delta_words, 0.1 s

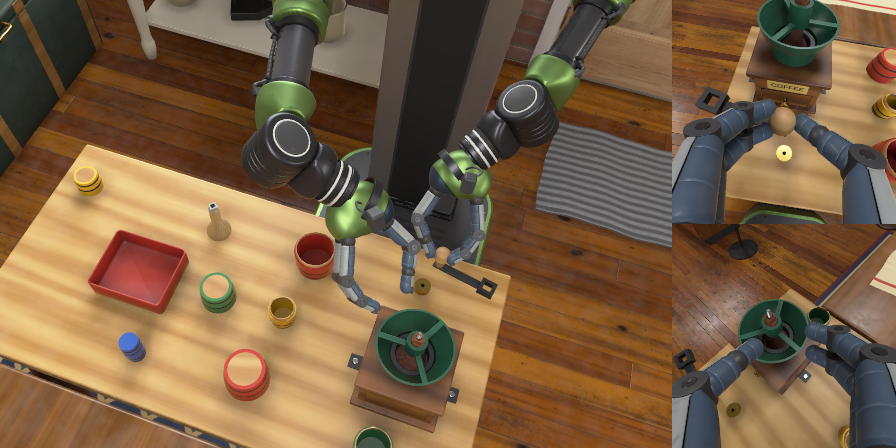R 88 763 349, 35 64 -69, -89 -1 -46, 38, tips 0 -28 145, 12 27 147, -12 27 147. L 183 835 449, -19 64 -75, -97 0 25, 15, tips 0 16 144, 12 -16 146, -12 -16 146. Base. Camera 990, 2 86 51, 100 -3 0

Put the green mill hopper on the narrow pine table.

R right 24 down 4 near 13 tipaway 1 ccw 4 open 1t500500500i500500499m500500499 L right 0 tipaway 0 close 14t500485494i500513495m500512496 B500500500
